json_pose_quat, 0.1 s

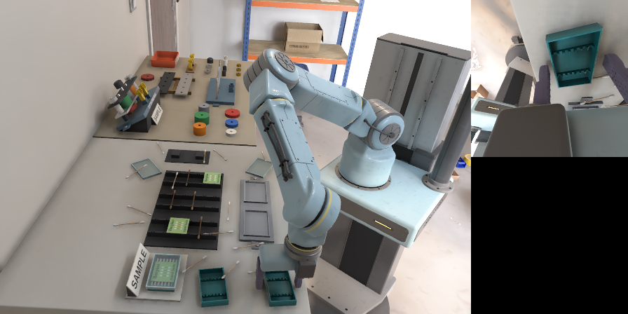R 581 100 20, 0 0 -100, 74 -68 0, 67. Camera 1060 328 639, -64 -54 -54, -67 74 5
{"arm": {"position": [0.581, 0.100, 0.020], "rotation": [0.002, 0.916, 0.401, 0.001], "gripper": 0.067}}

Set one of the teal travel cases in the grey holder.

{"arm": {"gripper": 0.049}}
